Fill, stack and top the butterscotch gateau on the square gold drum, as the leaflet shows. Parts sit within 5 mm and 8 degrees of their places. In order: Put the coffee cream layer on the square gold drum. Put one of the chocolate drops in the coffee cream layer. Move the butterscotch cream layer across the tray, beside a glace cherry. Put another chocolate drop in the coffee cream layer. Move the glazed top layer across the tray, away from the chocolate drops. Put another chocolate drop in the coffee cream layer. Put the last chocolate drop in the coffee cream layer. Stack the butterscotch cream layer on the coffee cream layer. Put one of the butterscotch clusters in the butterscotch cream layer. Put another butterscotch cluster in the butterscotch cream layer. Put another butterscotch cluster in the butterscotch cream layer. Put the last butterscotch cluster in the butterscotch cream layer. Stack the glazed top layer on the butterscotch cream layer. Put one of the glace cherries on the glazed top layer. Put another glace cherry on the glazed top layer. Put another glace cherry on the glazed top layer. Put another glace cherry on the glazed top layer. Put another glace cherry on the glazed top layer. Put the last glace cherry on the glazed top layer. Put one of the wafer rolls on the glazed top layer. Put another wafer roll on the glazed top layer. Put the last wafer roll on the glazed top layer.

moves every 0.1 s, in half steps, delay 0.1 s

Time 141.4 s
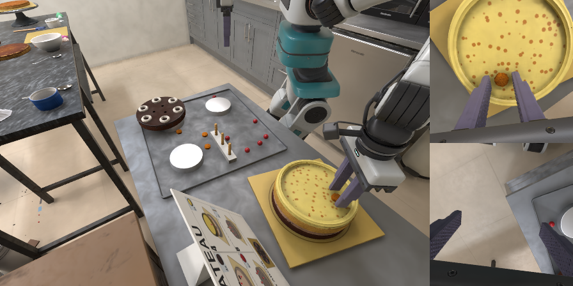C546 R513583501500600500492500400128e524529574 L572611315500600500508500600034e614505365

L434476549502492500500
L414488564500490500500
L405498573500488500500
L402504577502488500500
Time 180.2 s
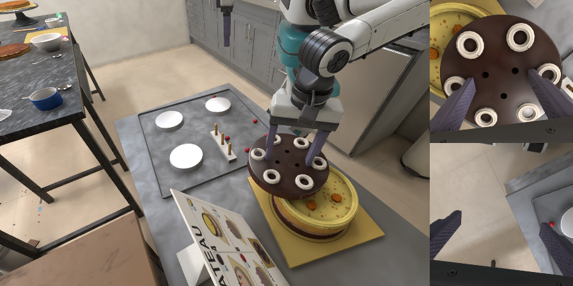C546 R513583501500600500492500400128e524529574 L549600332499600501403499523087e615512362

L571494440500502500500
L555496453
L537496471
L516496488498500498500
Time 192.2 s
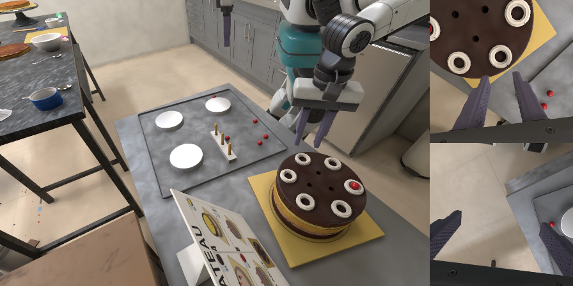C546 R513583501500600500492500400128e524529574 L556599353501600499403501525037e623507369

L435512598e450518467
L438522594e437524463
L443538585e427532461
L459562561
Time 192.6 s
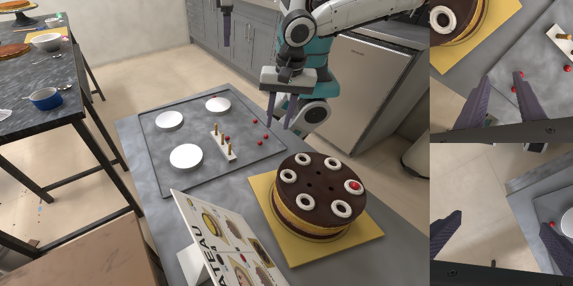C546 R513583501500600500492500400128e524529574 L542603374501600499403501525037e609512360

L477578535
L492566513
L498540502
L500518500
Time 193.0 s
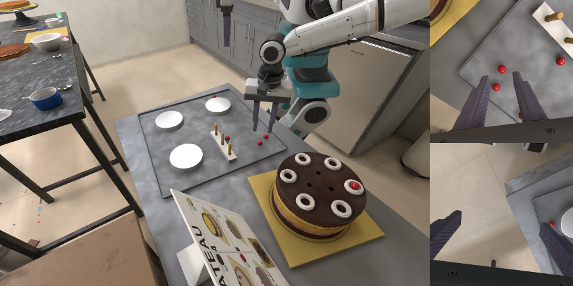C546 R513583501500600500492500400128e524529574 L538618381501600500403501525037e600517357

hold
hold
hold
L500510500
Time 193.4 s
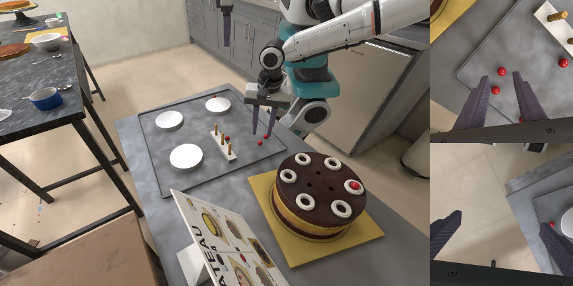C546 R513583501500600500492500400128e524529574 L538619381500600500403500525037e600517357

L500522500
L500532500
L498538498500502502500
L500536500
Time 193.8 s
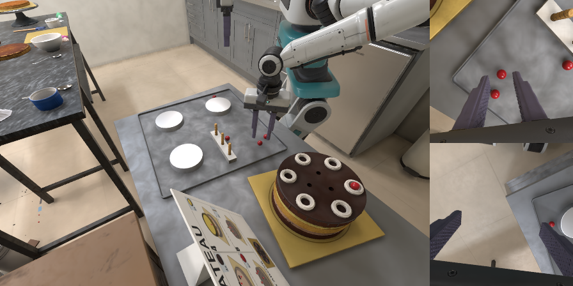C546 R513583501500600500492500400128e524529574 L537626381500600500403500526037e597519356

L500528500
L500522500
L500518500
L500510500
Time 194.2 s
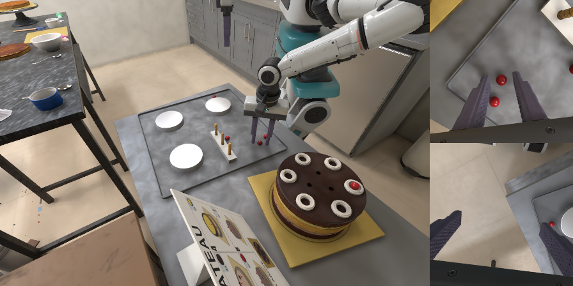C546 R513583501500600500492500400128e524529574 L537631381500600500403500526037e594521355

hold
hold
L500500500500500500479
hold
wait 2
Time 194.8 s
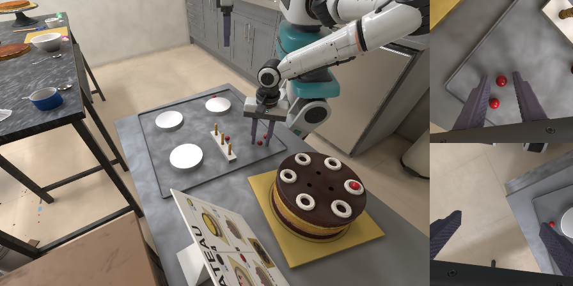C546 R513583501500600500492500400128e524529574 L537631381500600500403500526020e594521355

hold
hold
L500486500
L500470500
L500450500
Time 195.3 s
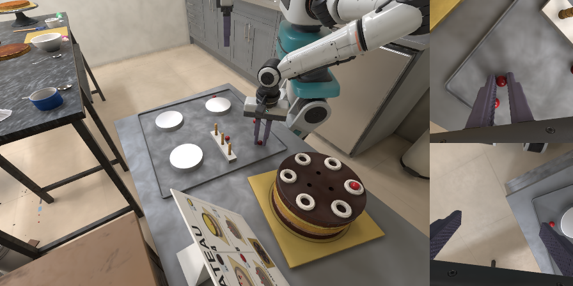C546 R513583501500600500492500400128e524529574 L537629380500600500403500526018e596520356

L500432500
L500424500e537482511
L500424500
L500424500
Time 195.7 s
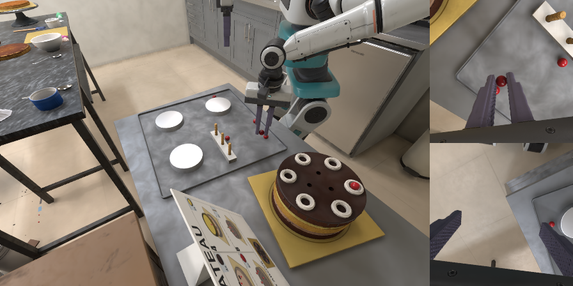C546 R513583501500600500492500400128e524529574 L537614381499600500403499526018e603515358

L500428500
L500446500
L500464500
L498482500
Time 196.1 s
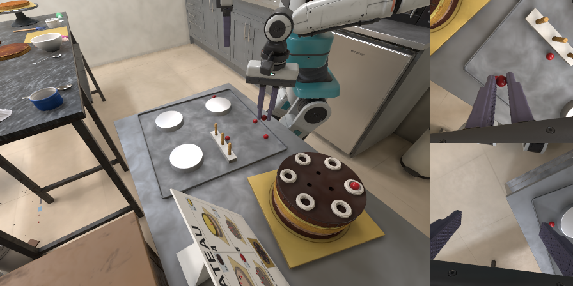C546 R513583501500600500492500400128e524529574 L538600381499600500403499526018e608513360

hold
hold
hold
hold
L506500487
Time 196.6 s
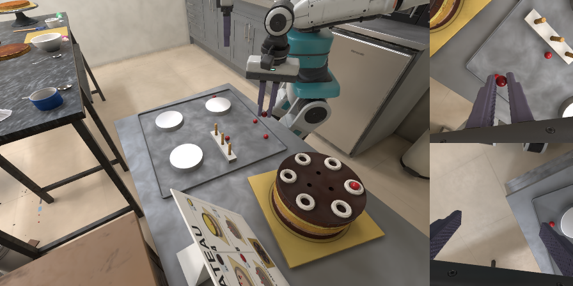C546 R513583501500600500492500400128e524529574 L537599380500600500403500526018e607513360

L513500467
L523498441
L532496418e544490518
L539496400e542494518
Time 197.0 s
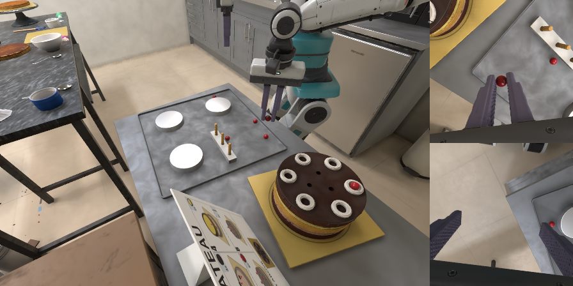C546 R513583501500600500492500400128e524529574 L541599371500600500403500526018e615510363

L542496393e534494517
L542496389e524496514
L542494389e515504506
L542494389e508508501
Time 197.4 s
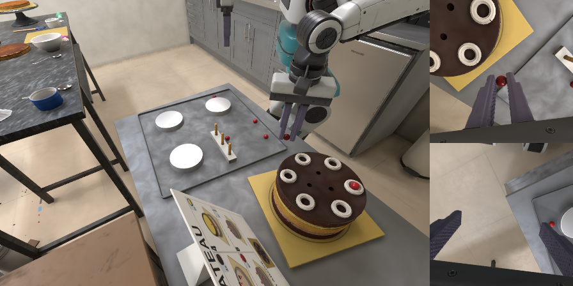C546 R513583501500600500492500400128e524529574 L551597344499600501403499526018e621510366

L542496389e499510496
L542496391e490516488
L542496391e484518486
L539496397e478520483
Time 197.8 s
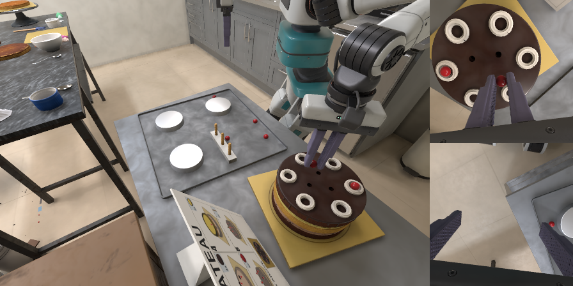C546 R513583501500600500492500400128e524529574 L561596319500600501403499526018e619514364

L533496410
L524498435
L514500460
L505500480
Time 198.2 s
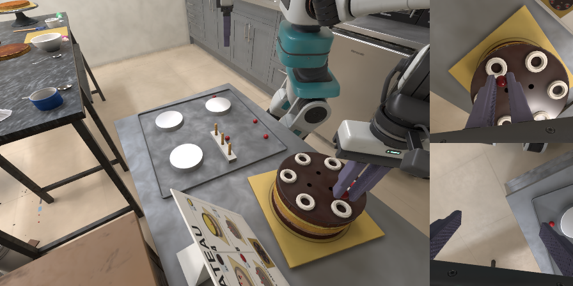C546 R513583501500600500492500400128e524529574 L567596304499600501403499526018e614517361

hold
hold
hold
L500510500
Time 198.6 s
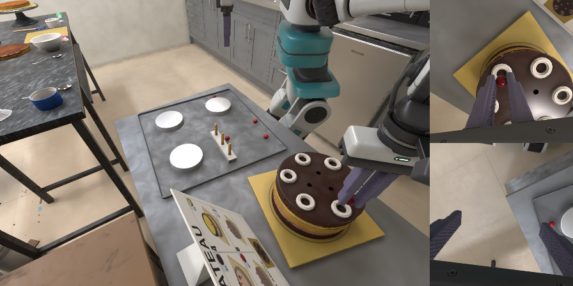C546 R513583501500600500492500400128e524529574 L567596303500600500403500526018e614517361

L498520500
L498524502
L500524500
L500522500
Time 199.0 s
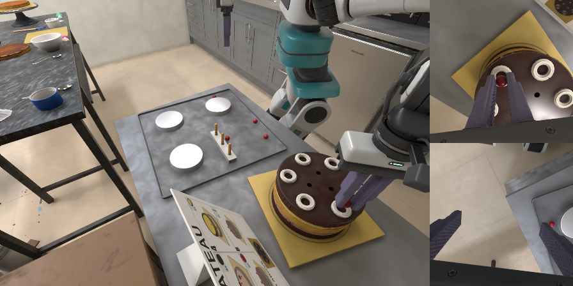C546 R513583501500600500492500400128e524529574 L567601303500600500403500526018e614518360

L500518500500500500514
hold
L500502500
hold
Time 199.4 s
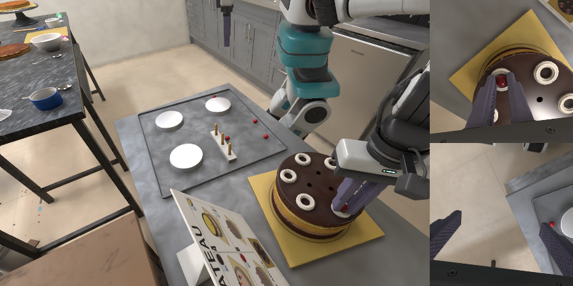C546 R513583501500600500492500400128e524529574 L567603303500600500403500526018e613519360

hold
hold
hold
hold
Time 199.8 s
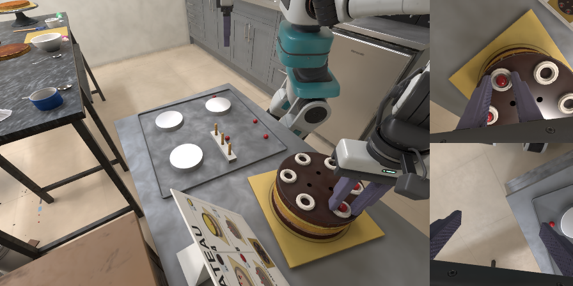C546 R513583501500600500492500400128e524529574 L567603303500600500403500526032e613519360

L500482500
L499466508500500500506
L489470545500508500500e524484514
L478480586500514498500e537478522
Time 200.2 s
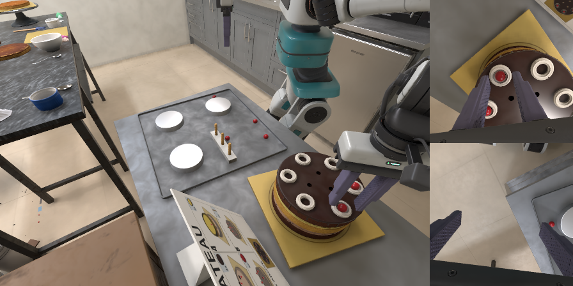C546 R513583501500600500492500400128e524529574 L566598307500600500404500528038e616516362

L470492609500518500500e539474526
L468504621502522500500e533480523
L468508625502522500500e524486518
L466508626502522500500e514486514
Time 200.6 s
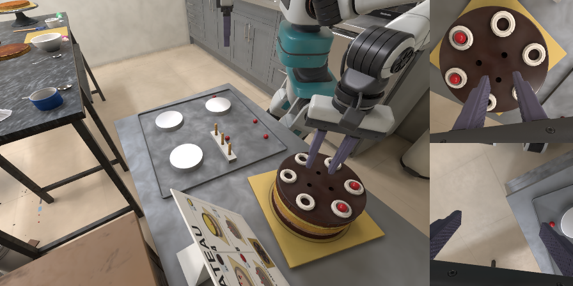C546 R513583501500600500492500400128e524529574 L559598333500600499410501543038e624512367

L466508626502522500500e503492507
L466508626502522500500e496496499
L466510626504522501500e487498492
L466512626504522501500e474504484
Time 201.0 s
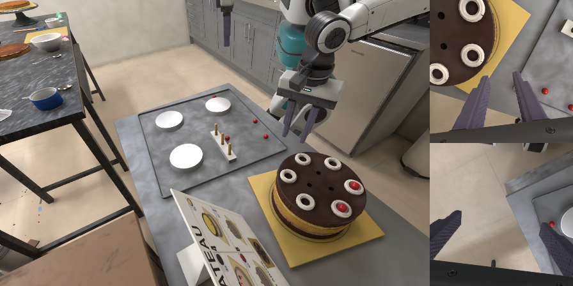C546 R513583501500600500492500400128e524529574 L552600361500600499418501558038e623510367

L466518624502520500500e459512476
L469530617502520500500e442520467
L477558590502516500500e436526465
L484582556502510500500
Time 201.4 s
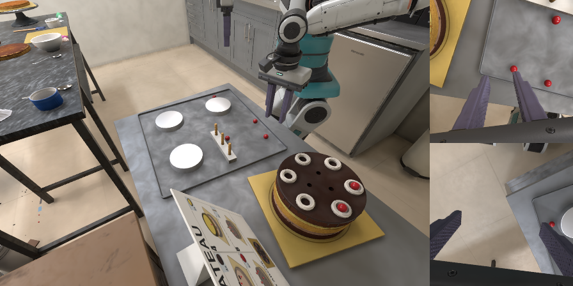C546 R513583502500600500492500400128e524529574 L545607385500600499427501569038e611514360

L494574527
L499548508
L500522502
hold
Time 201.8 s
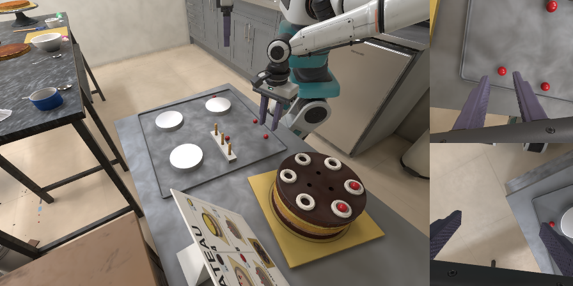C546 R513583501500600500492500400128e524529574 L544619389501600500429500570038e603517357

hold
hold
L500510498
L500520498
L500532500
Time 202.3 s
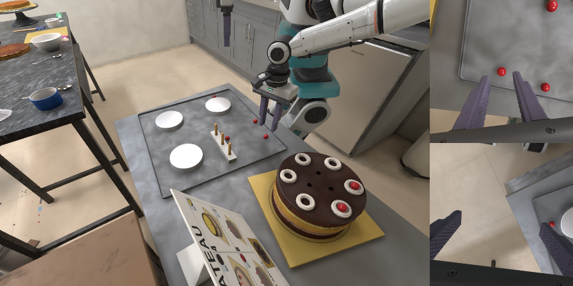C546 R513583501500600500492500400128e524529574 L544621389500600500429500570038e602518357

L500538500502500502500
L500534500
L500528500
L500524500
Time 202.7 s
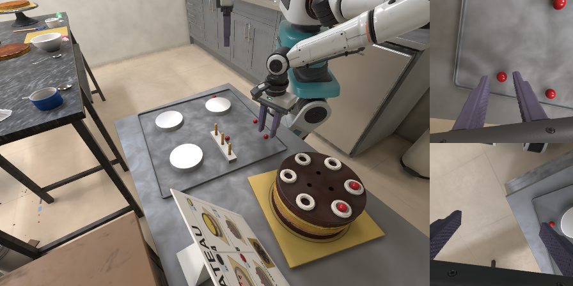C546 R513583501500600500492500400128e524529574 L544628389500600501429499570038e598520356

L498518500
L500510500
hold
hold
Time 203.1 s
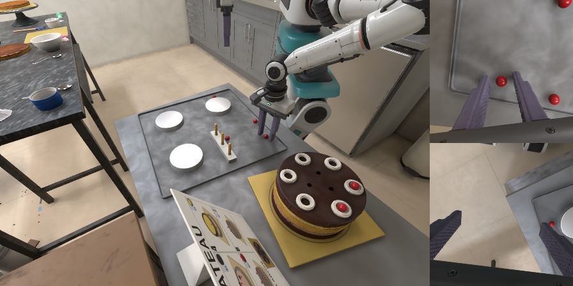C546 R513583501500600500492500400128e524529574 L544631389499600501429499570038e597521356

L500500500500502500479
hold
hold
hold
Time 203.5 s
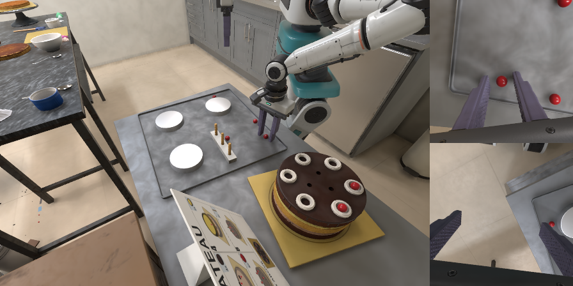C546 R513583501500600500492500400128e524529574 L544631389499600501429499571027e597521356

hold
hold
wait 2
L500486500
L500472500
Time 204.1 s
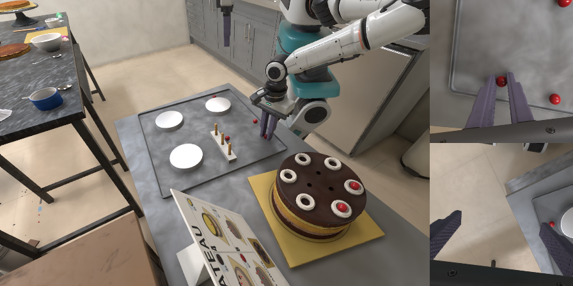C546 R513583501500600500492500400128e524529574 L544630389500600501429499571018e598521356

L500452500
L500436500
L500430500e541484512
L500432500
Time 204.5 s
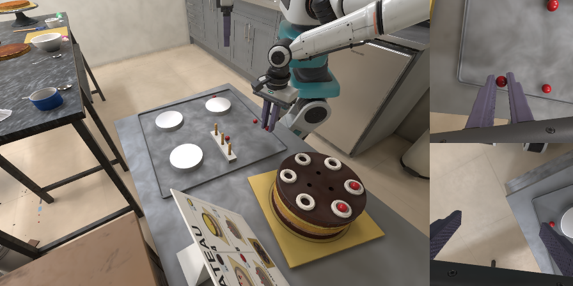C546 R513583501500600500492500400128e524529574 L544617389499600501429499571018e605516358

L500448500
L500466500
L500484500
hold
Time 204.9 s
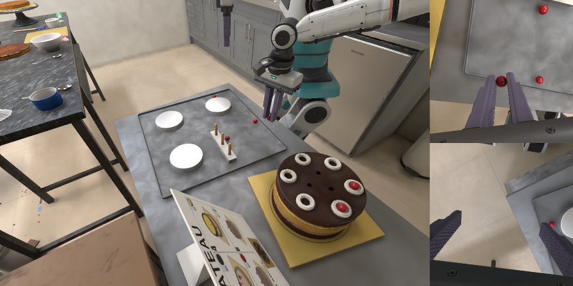C546 R513583501500600500492500400128e524529574 L544609389499600501429499571018e609515360

hold
L500496484
L501492466
L503486436
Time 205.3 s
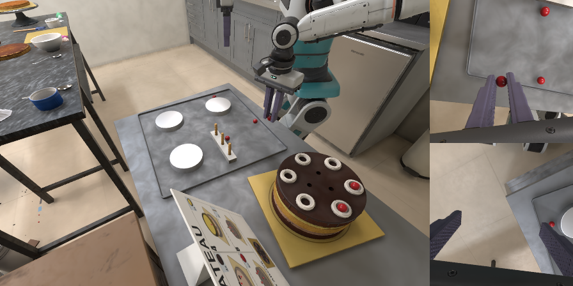C546 R513583501500600500492500400128e524529574 L544608385499600501429499571018e611514360

L505480410
L507476394e530494514
L506476386498500500500e523502509
L507474382e511500506
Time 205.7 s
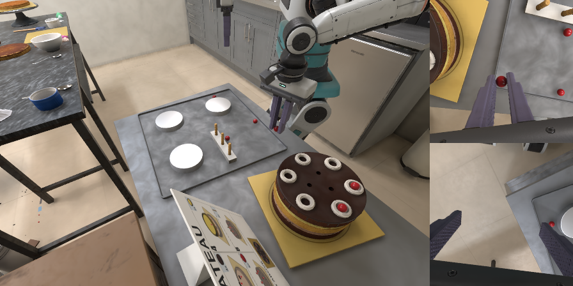C546 R513583501500600500492500400128e524529574 L546603362499600501429499571018e617512364

L507474382e500504498
L507474382e491508493
L507476382e483512490
L505474381e474516484
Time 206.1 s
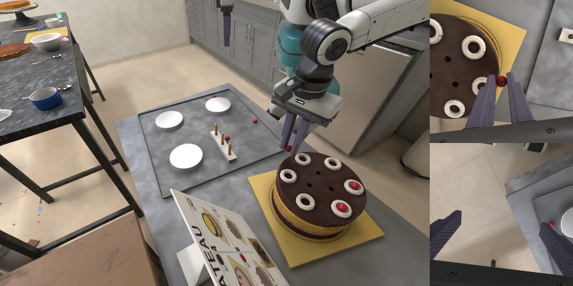C546 R513583501500600500492500400128e524529574 L548596332499600501429499571018e616514362

L507476384e466518481
L506482388e458520480
L504492400
L501508436
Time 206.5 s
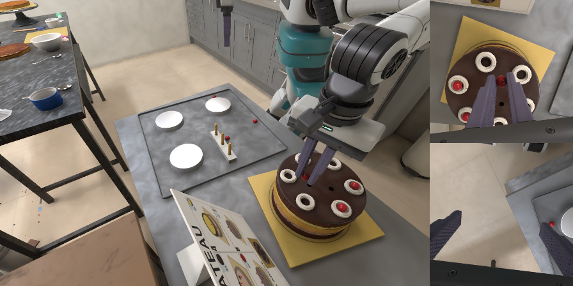C546 R513583501500600500492500400128e524529574 L549593310499600501429498570018e607518358

L500520470
L499516490
hold
L500500500
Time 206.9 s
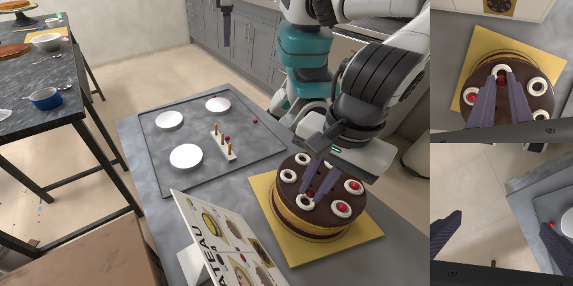C546 R513583501500600500492500400128e524529574 L549596307500600501429499571018e605520357

L500500500498498500500
L500500500
hold
L500502500
L500510500500502500500
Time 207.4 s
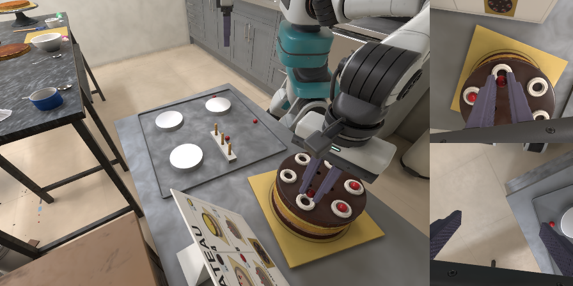C546 R513583501500600500492500400128e524529574 L549596307500600500429500570018e605519357

L498520500
L498524500
L500524500
L500522500
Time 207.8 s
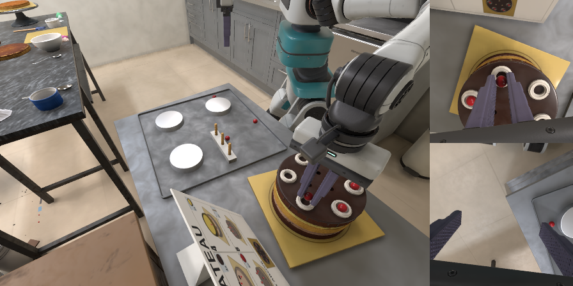C546 R513583501500600500492500400128e524529574 L549600307500600500429500571018e604520357

L500516502502502500514
L500510500
L500504500500500500500
hold
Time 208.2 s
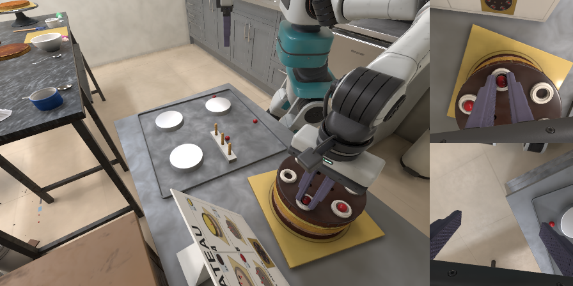C546 R513583501500600500492500400128e524529574 L549603307500600501430499571022e604521357

hold
hold
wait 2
L500482500
L497462504500500500506
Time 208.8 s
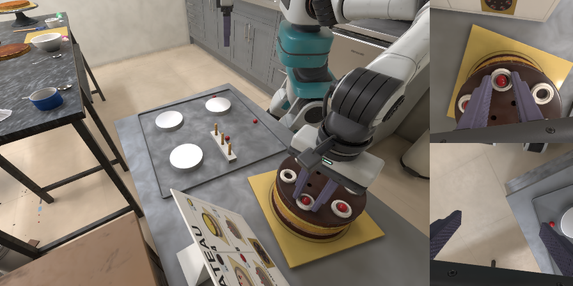C546 R513583501500600500492500400128e524529574 L549601308500600500430500571032e604521357

L489440521500502500500
L477432545500506500500e513486506
L463466575500510498500e513492506
L450512598500512500500
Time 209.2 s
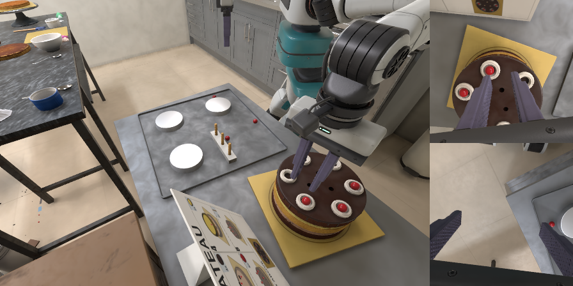C546 R513583502500600500492500400128e524529574 L544591317500600500433500574038e607518358

L444538609500512500500
L446544609502512500500
L446546609502514500500
L444546609502514500500
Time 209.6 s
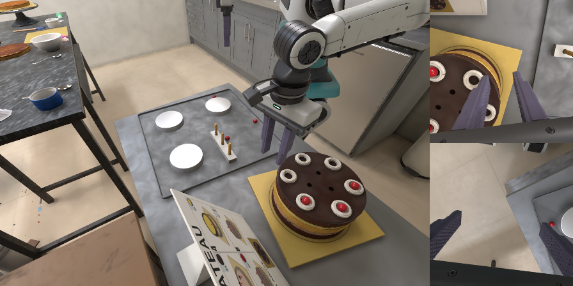C546 R513583501500600500492500400128e524529574 L532600341500600499441501580038e604518357

L444546609502512500500e454530485
L444544607502512500500e448540484
L446544607502514500500e437546487
L446544607500514500500
